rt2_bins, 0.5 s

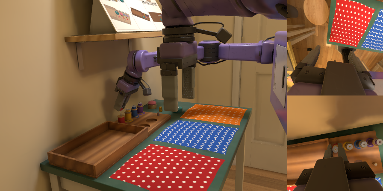R 677 -83 99, 49 -8 -87, -16 -99 0, 20. L 360 250 232, 0 0 -100, -17 -99 0, 94. Base. Camera 252 758 373, 34 -91 -24, -94 -34 -5

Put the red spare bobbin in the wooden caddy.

0 128 128 126 128 128 128 208 128 128 128 128 128 128 0 128 128 128
